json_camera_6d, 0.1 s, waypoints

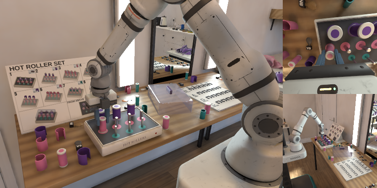R -156 108 810, -4 91 42, 84 -20 50, 28. Base. Camera 533, 3 -91 -41
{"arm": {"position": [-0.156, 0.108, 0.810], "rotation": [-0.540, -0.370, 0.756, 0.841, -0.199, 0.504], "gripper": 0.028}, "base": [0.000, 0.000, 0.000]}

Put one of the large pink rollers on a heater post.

{"arm": {"position": [-0.156, 0.110, 0.811], "rotation": [-0.540, -0.367, 0.758, 0.841, -0.201, 0.502], "gripper": 0.040}, "base": [0.000, 0.000, 0.000]}
